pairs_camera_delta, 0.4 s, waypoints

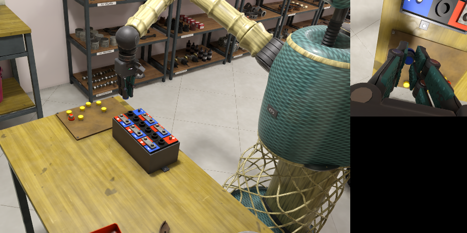R -201 -101 1321, -11 81 57, -77 29 -57, 14. Base. Camera 835, 11 -81 -57

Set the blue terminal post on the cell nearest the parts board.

position x=+58 y=+34 z=-45 rotation rx=-0.1 ry=+0.1 rz=-0.2 grip=-14 | base forward=+0 left=+0 turn_left=+0.0
